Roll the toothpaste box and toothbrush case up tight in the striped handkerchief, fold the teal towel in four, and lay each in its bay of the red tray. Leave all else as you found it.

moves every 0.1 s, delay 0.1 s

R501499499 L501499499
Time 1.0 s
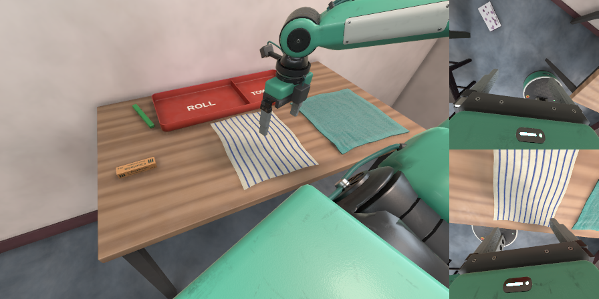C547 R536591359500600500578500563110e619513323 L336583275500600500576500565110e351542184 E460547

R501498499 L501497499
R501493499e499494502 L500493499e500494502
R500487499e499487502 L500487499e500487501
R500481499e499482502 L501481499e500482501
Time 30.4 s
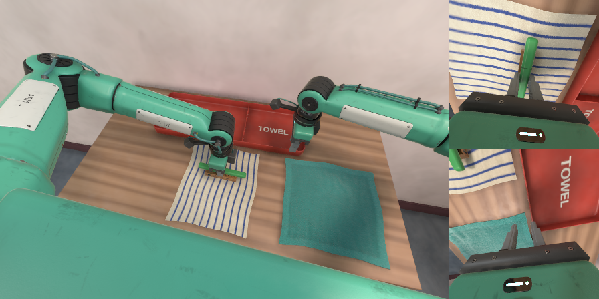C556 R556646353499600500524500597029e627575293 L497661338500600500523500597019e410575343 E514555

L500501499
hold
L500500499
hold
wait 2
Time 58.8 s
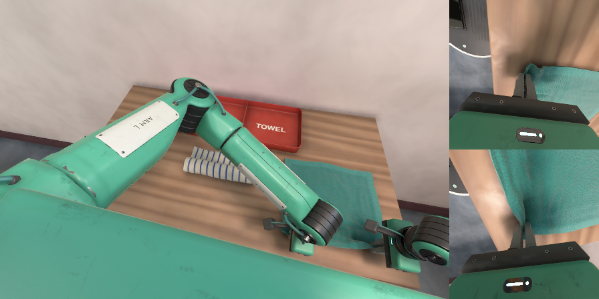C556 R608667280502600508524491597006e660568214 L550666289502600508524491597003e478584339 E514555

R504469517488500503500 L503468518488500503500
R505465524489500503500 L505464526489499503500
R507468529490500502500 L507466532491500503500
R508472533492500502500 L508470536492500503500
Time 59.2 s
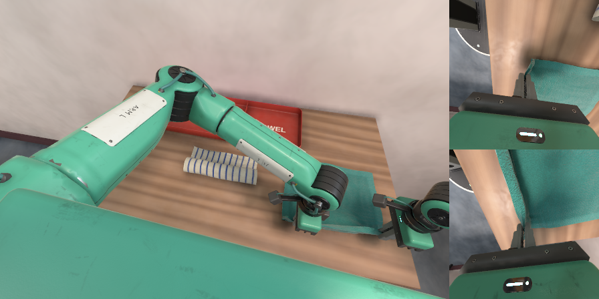C556 R610656287498600494524506597005e661568218 L552654296499600494523506597003e473579342 E514555

R509477537493500501500 L509475540493500502500
R510483540493500501500e496505539 L510483543493500502500
R510491541492500501500e493506545 L510491545493500502500
R510500542492500501500 L510500546492500502500
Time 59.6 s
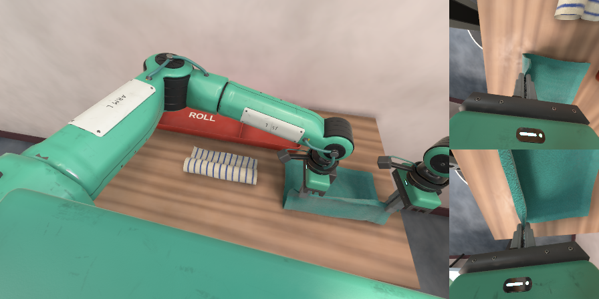C556 R614645305495598481523519595004e659571237 L557644316495598481523519595003e470575344 E514555

R510508541492500501500 L510509544492500501500
R509514537493500501500 L509517540493500501500
R507518532494500501500 L508522535494500501500
R506520525496500501500 L506523528496500501500
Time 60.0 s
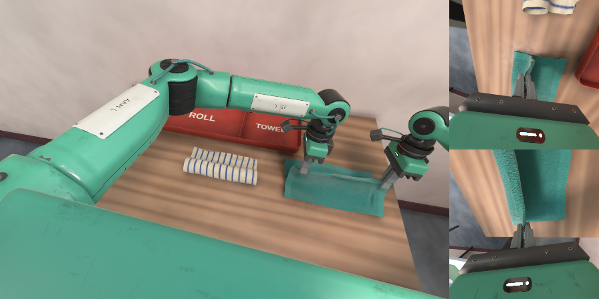C556 R618650322492595470523531592004e653576254 L561649334493595469523531592003e475580341 E514555

R505521520497500500500 L505523521497500501500
R504521517498500500500 L504524517498500501500
R502520514498499500500 L503523515499500501500
R501515510 L502518511499500500500
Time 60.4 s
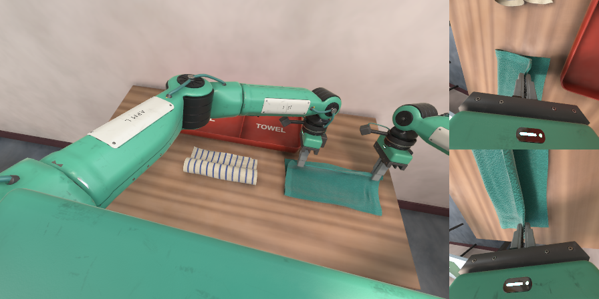C556 R620658330491593465522536591004e649580262 L563658343492593465522536591003e481584337 E514555

R501509506500500499526 L500510507500500500520
R500503503502500499500 L499504503503500499500
R499499502505500499540 L499499501506500498534
R499496502509500498523e506494492 L499497502509500498500
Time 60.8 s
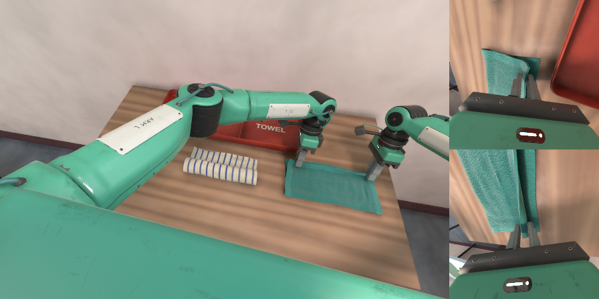C556 R621663333491594466522535591038e647583264 L564663346492594466522535591032e483586335 E514555

R500495502510500498500 L500496502510500498500
R500496501507500498500 L500497500506500498500
L499498500
hold
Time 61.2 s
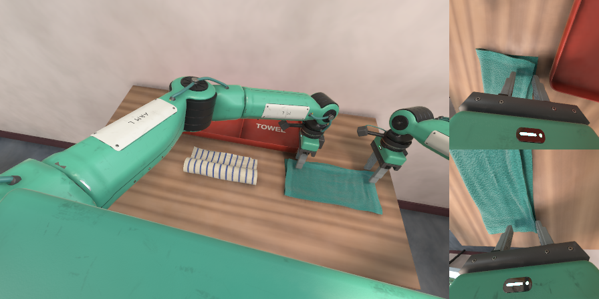C556 R621662334494597477523524594050e649580261 L564662348494597476523524594037e480584337 E514555

hold
hold
hold
R499499498 L497499499
hold
